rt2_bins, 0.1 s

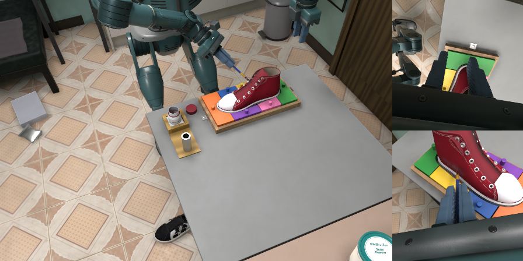R 365 110 857, 59 53 -61, 72 -69 10, 6. L 402 351 922, -1 0 -100, 100 -1 -1, 30. Base. Camera 1222 -303 1647, -61 19 -77, 36 93 -6

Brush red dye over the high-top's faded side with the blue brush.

0 128 123 128 128 128 128 254 128 128 128 128 128 128 185 128 128 128
